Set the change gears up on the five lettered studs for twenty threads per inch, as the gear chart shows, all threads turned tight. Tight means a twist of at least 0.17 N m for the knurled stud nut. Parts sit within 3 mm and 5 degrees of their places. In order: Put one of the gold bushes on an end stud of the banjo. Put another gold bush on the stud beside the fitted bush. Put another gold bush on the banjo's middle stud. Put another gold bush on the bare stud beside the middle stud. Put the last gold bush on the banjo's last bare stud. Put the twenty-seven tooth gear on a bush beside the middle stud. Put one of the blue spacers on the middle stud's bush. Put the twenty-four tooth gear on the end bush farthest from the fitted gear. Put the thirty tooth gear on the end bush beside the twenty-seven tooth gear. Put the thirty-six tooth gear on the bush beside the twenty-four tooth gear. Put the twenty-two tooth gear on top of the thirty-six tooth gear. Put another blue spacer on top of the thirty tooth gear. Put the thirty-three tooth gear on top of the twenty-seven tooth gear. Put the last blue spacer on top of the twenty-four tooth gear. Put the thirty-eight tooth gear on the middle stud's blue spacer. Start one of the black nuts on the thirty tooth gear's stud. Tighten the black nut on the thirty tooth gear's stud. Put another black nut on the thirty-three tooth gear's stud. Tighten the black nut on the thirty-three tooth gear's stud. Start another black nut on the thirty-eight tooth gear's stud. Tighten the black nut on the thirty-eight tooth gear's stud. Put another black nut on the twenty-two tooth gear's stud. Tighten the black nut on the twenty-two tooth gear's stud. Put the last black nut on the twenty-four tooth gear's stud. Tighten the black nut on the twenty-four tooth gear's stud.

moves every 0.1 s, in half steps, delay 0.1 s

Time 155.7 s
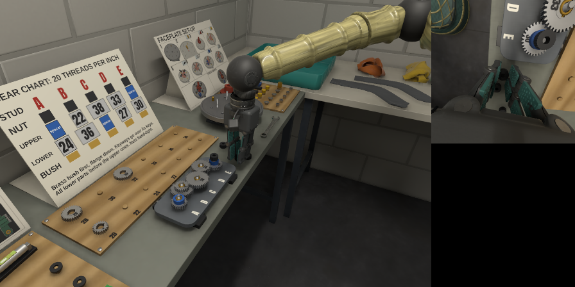C532 R516616422499600499414500551019e629533455

R469436479500420498500e472478491
R453450470500416500500e455484488
R444468461500416500500e441494485
R438484459500414500500e433502483
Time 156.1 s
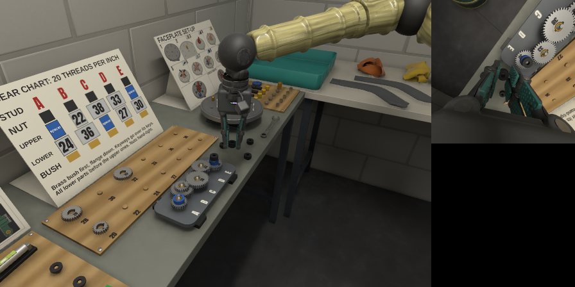C532 R510605418499600499400499501019e624530454

R438498461500414500500e433508483
R444504463500414502500e439510483
R453510468500416502500e449514486
R465516476500426502500e462520490
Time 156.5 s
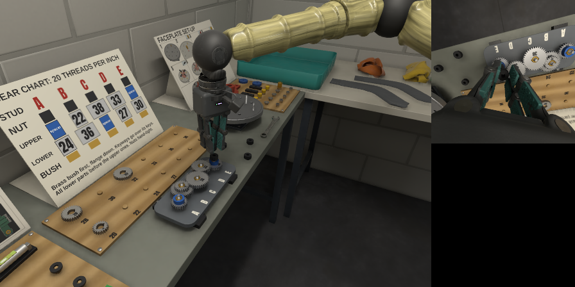C532 R496603410500600499421500439019e609531450

R475520485500438502500e476518495
R486520491500460500500e484516497
R496514496500480500500
R500508498
